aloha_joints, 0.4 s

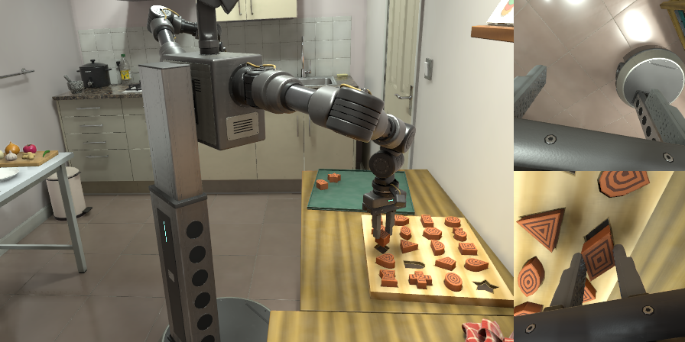R joints 92 100 -117 120 -67 -13 30, 235 -568 851, 0 0 -100, -97 23 0, 30. L joints -12 123 7 118 -68 25 129, 371 517 1097, 0 0 -100, 0 -100 0, 110. Torso joints 759. Base. Camera -653 -1256 1433, 53 78 -34, 81 -58 -5
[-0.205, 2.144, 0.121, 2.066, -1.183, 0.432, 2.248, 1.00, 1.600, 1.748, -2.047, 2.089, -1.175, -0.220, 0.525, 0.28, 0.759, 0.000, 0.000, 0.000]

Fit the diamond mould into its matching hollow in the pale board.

[-0.206, 2.145, 0.122, 2.067, -1.183, 0.432, 2.249, 1.00, 1.578, 1.730, -2.084, 2.068, -1.116, -0.233, 0.512, 0.19, 0.759, 0.000, 0.000, 0.000]
